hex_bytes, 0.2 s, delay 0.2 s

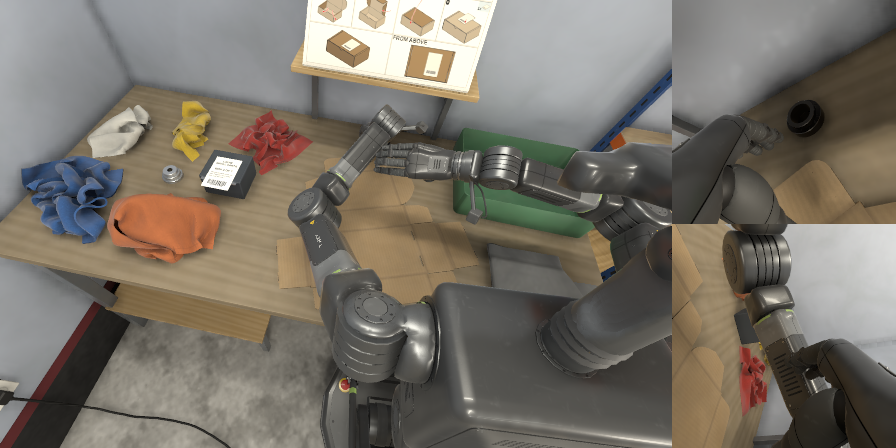R 188 539 523, -33 70 63, -94 -29 -17, 96, tips 15 -12 123, 21 106 124, 4 106 125, -13 107 122, -28 104 102. L 171 690 747, 0 100 1, 6 1 -100, 96, tips 15 12 123, 21 -106 124, 4 -106 125, -12 -107 122, -28 -104 102. Base. Camera 734, 5 83 55, 100 -6 0

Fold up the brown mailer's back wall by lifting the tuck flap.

9A57A583B8F49E27B1000800800800800800800800800800800800800800800800800800800800800800000800800800800800800800800800800800800800800800800800800
